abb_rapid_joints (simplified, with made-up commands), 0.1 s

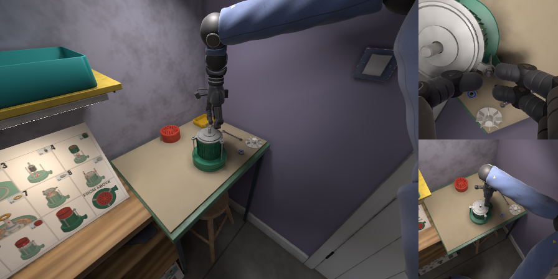R joints 128 28 -120 103 -72 31 158, 747 -131 160, -4 1 -100, 100 7 -4, 12, tips 0 -18 159, 15 17 160, -15 16 160. Torso joints 523. Base. Head -8 36. Camera 143 -17 534, 80 -12 -60, -15 -99 0
MoveAbsJ [127.6,27.8,-120.0,103.3,-72.1,31.5,157.6], v10, fine, tool0;
g_MoveTo 12.0;
Set_thumb [0.0,-18.1,158.8];
Set_index [15.2,16.6,160.4];
Set_middle [-15.2,16.3,159.7];
Set_torso [523.3];
Set_base [0.0,0.0,0.0];
Set_head [-8.4,36.2];

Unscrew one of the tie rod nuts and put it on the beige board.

MoveAbsJ [127.6,27.8,-120.0,103.2,-72.2,31.5,157.5], v10, fine, tool0;
g_MoveTo 10.7;
Set_thumb [0.0,-16.0,158.8];
Set_index [15.2,16.1,160.2];
Set_middle [-15.2,16.1,159.6];
Set_base [0.1,0.0,0.0];
Set_head [-8.3,36.2];
